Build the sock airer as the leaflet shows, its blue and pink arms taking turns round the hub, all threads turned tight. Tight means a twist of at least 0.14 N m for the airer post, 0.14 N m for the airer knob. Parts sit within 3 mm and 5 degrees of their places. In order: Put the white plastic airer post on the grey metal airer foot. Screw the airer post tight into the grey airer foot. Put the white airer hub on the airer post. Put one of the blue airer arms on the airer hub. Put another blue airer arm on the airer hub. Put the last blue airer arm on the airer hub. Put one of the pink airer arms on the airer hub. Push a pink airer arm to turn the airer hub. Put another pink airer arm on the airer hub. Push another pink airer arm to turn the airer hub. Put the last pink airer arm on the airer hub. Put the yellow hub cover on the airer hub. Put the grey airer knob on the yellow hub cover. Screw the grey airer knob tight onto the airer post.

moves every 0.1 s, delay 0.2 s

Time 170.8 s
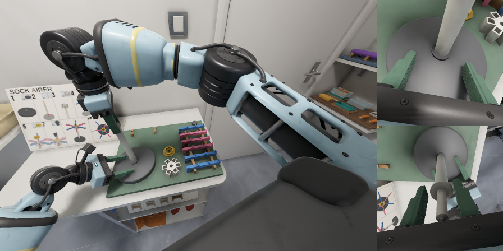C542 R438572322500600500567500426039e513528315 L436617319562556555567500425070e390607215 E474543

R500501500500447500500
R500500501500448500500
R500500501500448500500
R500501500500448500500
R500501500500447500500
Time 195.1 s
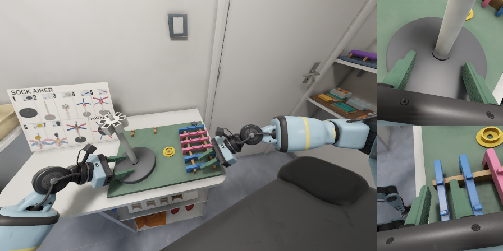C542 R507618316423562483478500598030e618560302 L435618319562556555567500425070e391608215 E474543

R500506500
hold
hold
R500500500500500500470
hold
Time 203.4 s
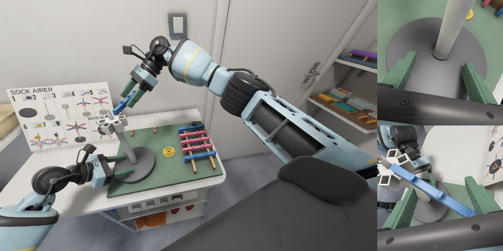C542 R438561349436562454442501582071e532541326 L435618319562556555567500425070e391608215 E474543

R531490496501506500500
R535507492500507500500e557509509
R538519489499507501500e561514505
R540523487500507501500
R540527486500507500500
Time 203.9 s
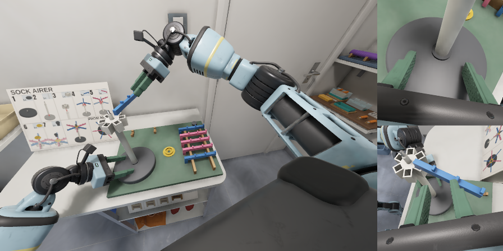C542 R455558345431562462452500588030e558543330 L435618319562556555567500425070e390608215 E474543

R539530485500506500500
R538531486500506500500
R537532487500507500500
R537533486500506500500
R536534486500506500500
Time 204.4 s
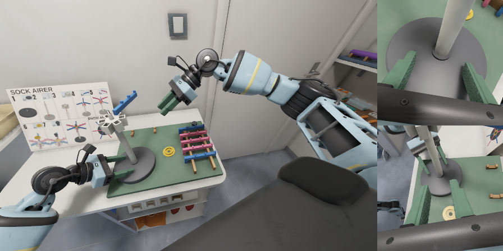C542 R476574338426562472464500593030e587552324 L435618319562556555567500425070e391608215 E474543

R535535487500506500500
R534537487500505500500
R532538488500505500500
R531539488499505500500e528502477
R526538489500504500500
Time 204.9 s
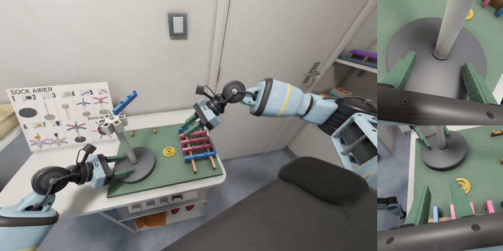C542 R494591331424562480474499597030e609557311 L435618319562556555567500425070e391608215 E474543

R520536492500503500500
R512531495
R505523498
R501513500
R500505500500501499500
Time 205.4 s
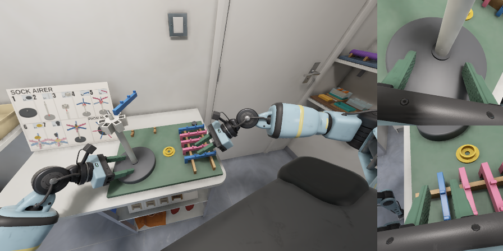C542 R505610326423561484480500598030e616559304 L435618319562556555567500425070e390608215 E474543

R500501500
R500500500500500500500
hold
hold
R500501500
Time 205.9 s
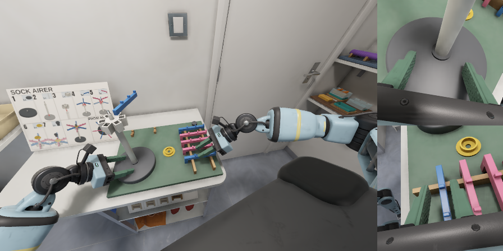C542 R505612326423562485480500598030e616560304 L435618319562556555567500425070e391608215 E474543

R500506501
R500512501500499500500
R500516501
R500517500
R501515500
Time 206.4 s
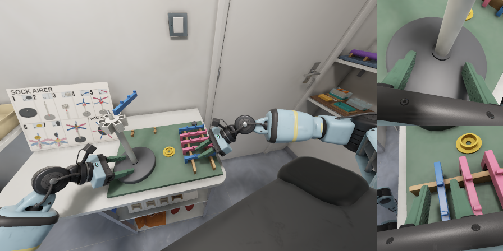C542 R505617327423562484479500598030e615561305 L435618319562556555567500425070e391608215 E474543

R501511500
R500505500
hold
hold
R500500500500500500470
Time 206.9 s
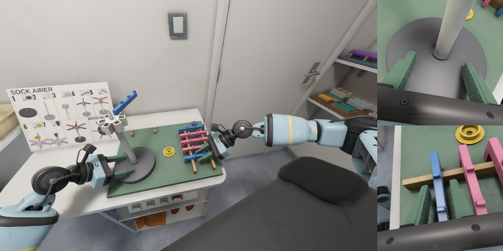C542 R505621327423562484479500598030e614563305 L435618319562556555567500425070e391608215 E474543

hold
hold
hold
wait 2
R500489500
R499477501500501500500
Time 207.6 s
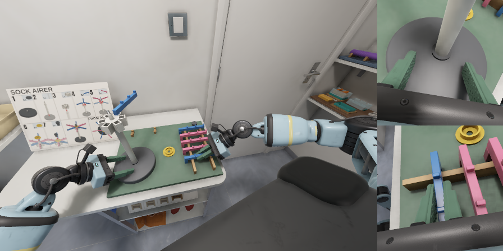C542 R505621327423562484479500598011e614563305 L435618319562556555567500425070e391608215 E474543

R495465503499504500500
R490456505499508500500
R485451506500512500500e501482503
R482449505499514500500e497482506
R478449502499516500500
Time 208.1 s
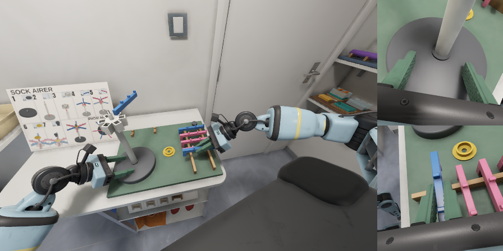C542 R502605328422562490488500599011e615556305 L435618319562556555567500425070e390608215 E474543

R475451500499517500500
R473453498499518501500
R471454495498518501500
R468456492498518500500
R467459490498518500500e455479527
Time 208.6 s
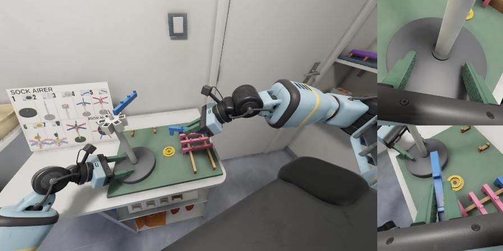C542 R489578328423562513518501598011e606549314 L435618319562556555567500425070e390608215 E474543

R465463487499517500500
R463466483499516501500
R461471479498515501500
R460476477499513500500e432470511
R462484477499511500500
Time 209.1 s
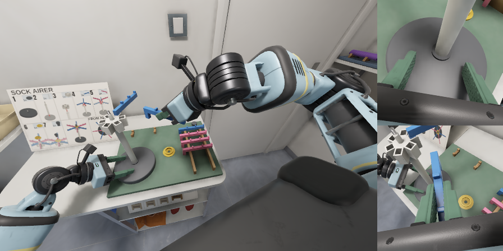C542 R470558322430563535548504588011e576538327 L435618319562556555567500425070e391608215 E474543

R467493478499508500500
R478503485500504500500
R489509492500502500500
R497508497
hold
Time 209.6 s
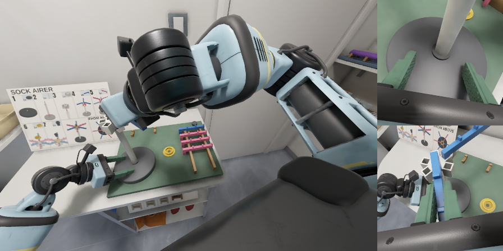C542 R454553311437563545560504580011e552530328 L436618319562556555567500425070e391608215 E474543

hold
hold
R500501501
R500503501500499500500
R500504501501499499500
R500503501501499499500
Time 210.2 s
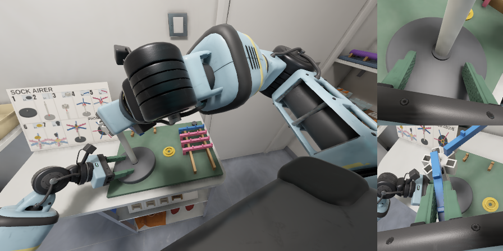C542 R453555311437563545560504580011e552531328 L435618319562556555567500425070e391608215 E474543

R499503501
R500505501500499500500
R500505500
R500505499
R500506499
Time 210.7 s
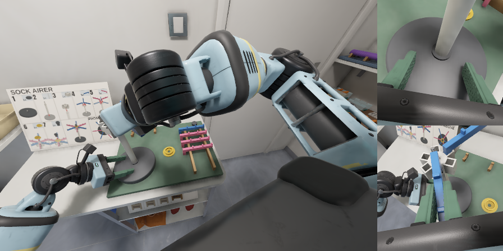C542 R453557311436563544559503581011e552532328 L435618319562556555567500425070e391608215 E474543

R500500500
hold
hold
hold
hold
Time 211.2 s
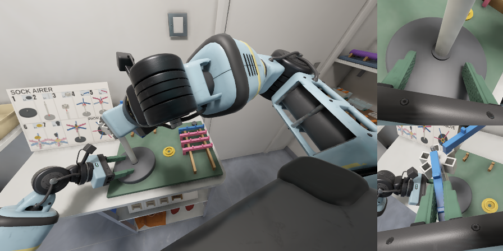C542 R453557311437564544559503581011e552532328 L436618319562556555567500425070e391608215 E474543

hold
R500495500
R500491500
R500493500
hold
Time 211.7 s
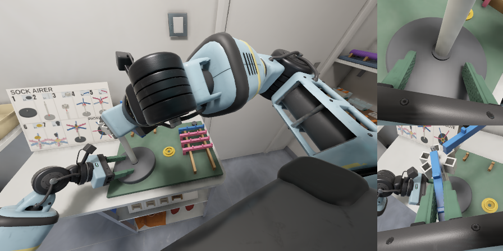C542 R453556311437564544559503581011e552531328 L435618319562556555567500425070e391608215 E474543

hold
hold
R500501500500501500500
R500503499
R500504499500501501500
R501503500
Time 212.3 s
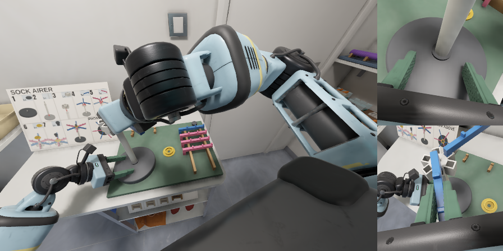C542 R453555311437564545560503580011e551531328 L435618319562556555567500425070e391608215 E474543

R501504500
R500505500
R500506500
R500506499
R500506500
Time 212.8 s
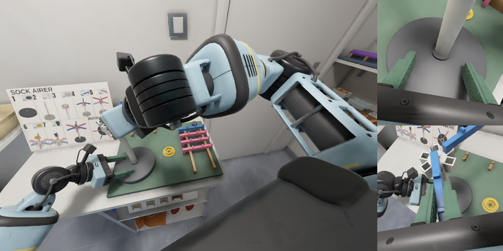C542 R453558311437563545560503580011e551533328 L435618319562556555567500425070e391608215 E474543

R500506500
R500506500
R500506500
R499505500
R499505500
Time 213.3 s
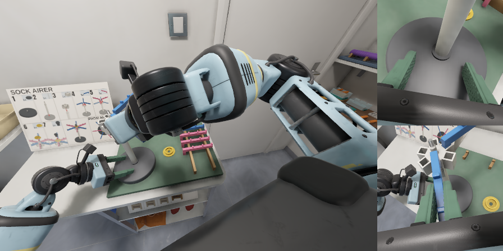C542 R453561311437563545560503580011e551535329 L435618319562556555567500425070e391608215 E474543

R500504500
R500504500
R500503500
R500503500
hold
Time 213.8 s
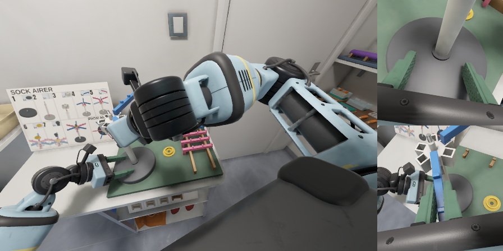C542 R453563310437563545560504580011e551536329 L435618319562556555567500425070e391608215 E474543

hold
hold
hold
R500501500499501500515
hold
hold
